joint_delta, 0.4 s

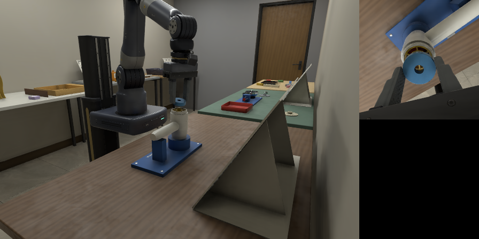R joints 24 23 92 0 70 -3, 414 -155 1040, -8 3 -100, -35 -94 0, 47. Torso joints 530. Base. Camera 783 -797 1183, -48 83 -28, 87 50 0

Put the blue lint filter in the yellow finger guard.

R498502498500499502491 B500500500
